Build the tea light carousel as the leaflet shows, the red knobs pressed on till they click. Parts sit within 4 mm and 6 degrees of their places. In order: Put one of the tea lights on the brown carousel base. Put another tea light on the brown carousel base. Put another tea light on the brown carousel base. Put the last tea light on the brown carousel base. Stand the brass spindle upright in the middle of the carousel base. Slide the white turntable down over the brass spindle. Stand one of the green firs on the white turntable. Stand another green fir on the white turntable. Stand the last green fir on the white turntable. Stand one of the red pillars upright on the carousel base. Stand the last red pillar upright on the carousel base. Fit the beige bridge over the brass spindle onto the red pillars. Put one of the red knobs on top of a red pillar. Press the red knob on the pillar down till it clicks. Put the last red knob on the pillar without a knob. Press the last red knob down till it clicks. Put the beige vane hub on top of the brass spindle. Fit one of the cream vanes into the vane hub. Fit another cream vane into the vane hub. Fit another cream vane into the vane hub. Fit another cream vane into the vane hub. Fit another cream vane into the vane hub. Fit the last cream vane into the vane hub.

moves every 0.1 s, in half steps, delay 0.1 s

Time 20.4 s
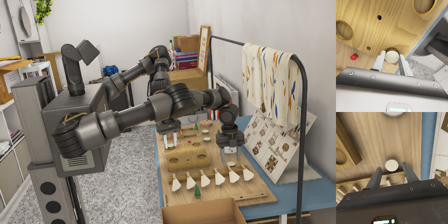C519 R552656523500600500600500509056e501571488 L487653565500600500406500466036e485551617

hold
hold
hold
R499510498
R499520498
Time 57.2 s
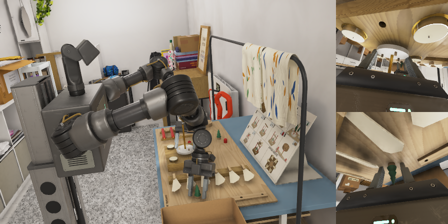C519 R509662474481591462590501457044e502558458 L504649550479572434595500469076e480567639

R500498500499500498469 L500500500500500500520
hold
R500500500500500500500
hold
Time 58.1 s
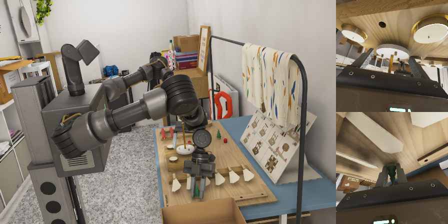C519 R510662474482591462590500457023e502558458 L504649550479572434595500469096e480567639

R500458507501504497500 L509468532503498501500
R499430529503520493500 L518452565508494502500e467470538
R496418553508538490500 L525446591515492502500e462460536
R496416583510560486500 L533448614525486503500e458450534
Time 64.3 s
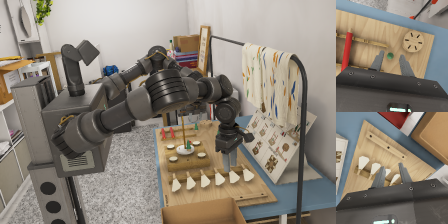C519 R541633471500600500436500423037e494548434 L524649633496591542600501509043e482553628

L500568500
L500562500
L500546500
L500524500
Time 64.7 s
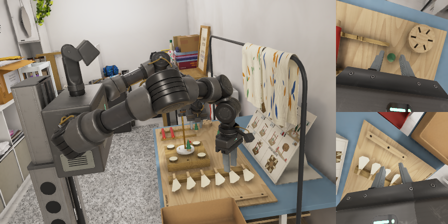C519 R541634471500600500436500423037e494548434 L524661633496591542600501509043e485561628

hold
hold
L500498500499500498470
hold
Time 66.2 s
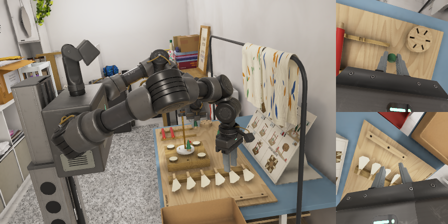C519 R541634471500600500436500423037e494548434 L522651633498591542600500506023e480551630

L412398466493526504500
L399414453492534503500
L395426436492540503500
L397442421492548503500e440434507
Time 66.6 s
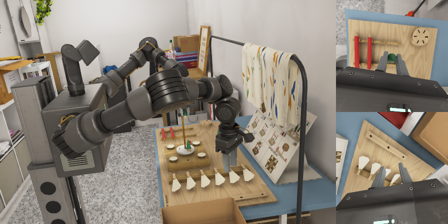C519 R541633471500600500436500423037e494548434 L508635627503592538600500491023e469538636

L404454405494554502500
L417468389494558502500
L434478374496560500500
L458492363497562499500e517458404
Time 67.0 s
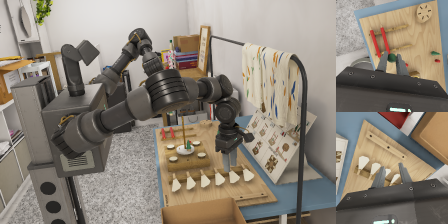C519 R541633471500600500436500423037e494548434 L488624606517594530588499453023e460525631

L481504355500562496500e508440357
L505518352501560494500e511452336
L522526353503556493500e524484345
L540538358503550493500e545524369
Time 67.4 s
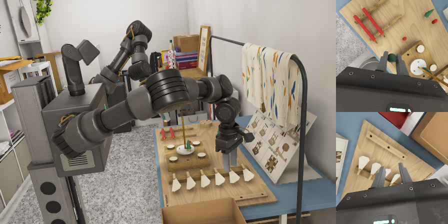C519 R541634471500600500436500423037e494548434 L486625579531593522563498422023e464517602

L552548370503544493500e553544386
L556560391503536493500e553558402
L550564411501528494500e550562418
L533560443501518497500e541556445
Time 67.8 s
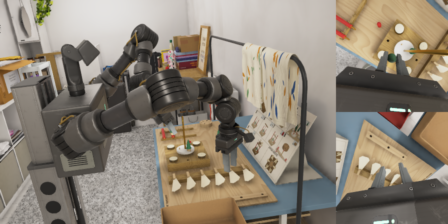C519 R541634471500600500436500423037e494548434 L495635556539591515540499408023e474526583

L518546472e527542468
L505528492e515526486
L502512499499500498500e506512494
hold
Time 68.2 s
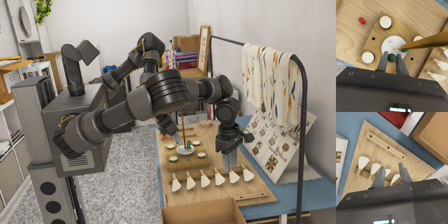C519 R541634471500600500436500423037e494548434 L499643551541590513534498406023e478532579

hold
hold
L499502498502500499500
L499504498505500497500
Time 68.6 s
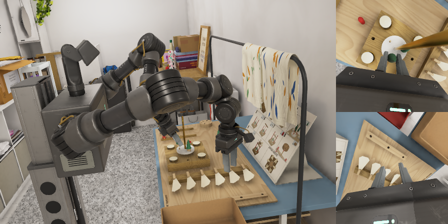C519 R541633471500600500436500423037e494548434 L499643551541590513535498406023e478532578

L498508497508500495500
L498510497510500494500e504518462
L498510497508500495500e510524475
L499510498e515524493
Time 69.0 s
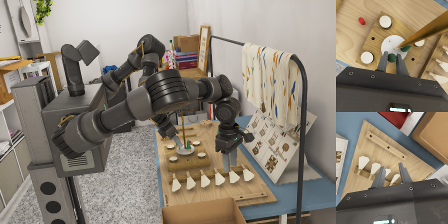C519 R541633471500600500436500423037e494548434 L498644550544588518534502406023e478535572

L501510502e513520501
L501510502
L501510502
L500510500
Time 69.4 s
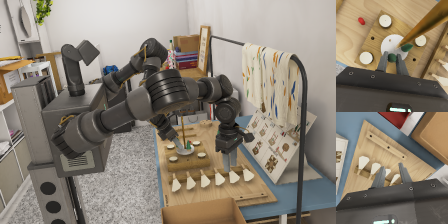C519 R541633471500600500436500423037e494548434 L499646550545587519535503406023e480538572

L498508501
R500500500
L500502500
hold
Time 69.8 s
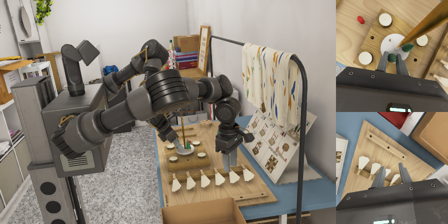C519 R541633471500600500436500423037e494548434 L498648550545587519535503406023e481539572

L500500500
hold
L500500500500500500514
L500500500
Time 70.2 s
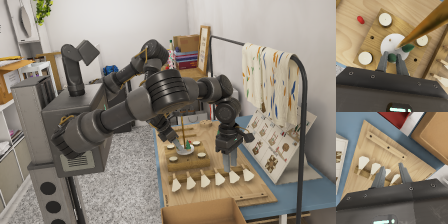C519 R541634471500600500436500423037e494548434 L499648550545587519535503406023e481539572

hold
hold
hold
hold
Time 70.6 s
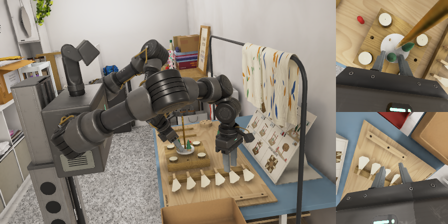C519 R541634471500600500436500423037e494548434 L499648550544588519535503406037e481539572

L497496499
L491480496
L480462491497496499500
L468438487487480499500
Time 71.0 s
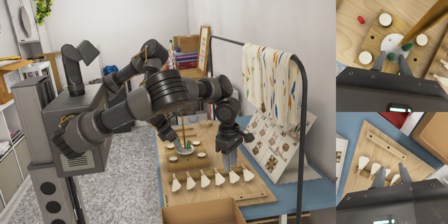C519 R541634471500600500436500423037e494548434 L498646550545587519535503406037e479536572

L463422486475458497500
L466418488460438497500
L474426493453426497500e462440563
L483438499450420496500
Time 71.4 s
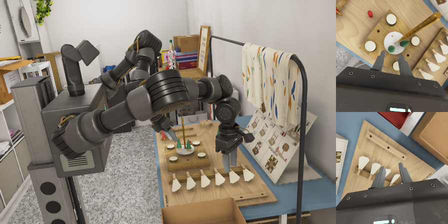C519 R541633471500600500436500423037e494548434 L491631547541590515560485422037e471524580

L490448504452418500500
L497456507452416502500
L505464511453416504500
L511470514454416506500e491494575
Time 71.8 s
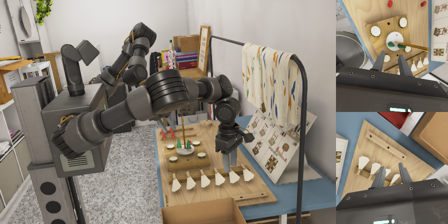C519 R541634471500600500436500423037e494548434 L489621548536593506590467473037e468519594

L515476516457416506500
L520480520458414508500
L522488524460414511503
L530492528461414513500
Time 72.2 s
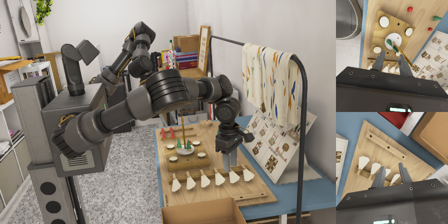C519 R541633471500600500436500423037e494548434 L492617551531595498589472535037e467521608

L534496528462414515500e503528572
L537500531463414516500e501530568
L540502534464414518500
L545508537465414520500
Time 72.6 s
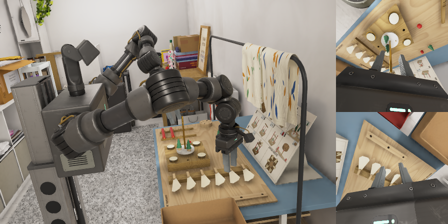C519 R541634471500600500436500423037e494548434 L498616556525596490561492579040e468525619

L551512539467412523500
L555518541468414525500
L557520544471414526503e506548551
L561524547472414527500e507550545
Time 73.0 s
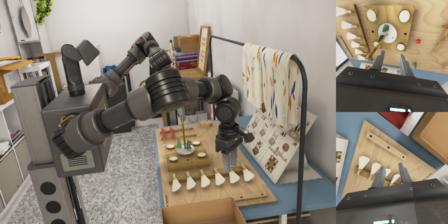C519 R541634471500600500436500423037e494548434 L509619565518596480499521598040e469537634

L565528549473414529500e510552538
L571534552474414533500e514558534
L576538556477416534500
L581544560478416536500
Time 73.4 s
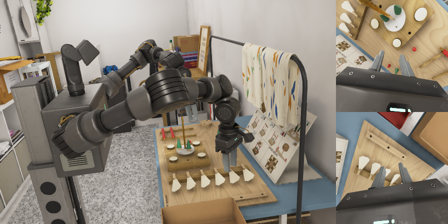C519 R541633471500600500436500423037e494548434 L522625575512595471441530575043e472548640

L585548562479416537500
L589556564480418539500
L591560565482420538500
L585562562487430535500
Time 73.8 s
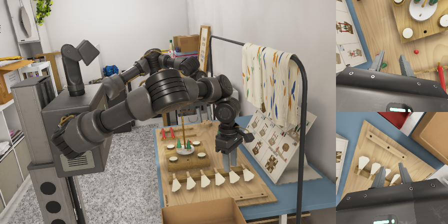C519 R541633471500600500436500423037e494548434 L538634587506593463405517526043e478561639

L573556551489444528500
L548546534495464518500
L525536517498482508500
hold
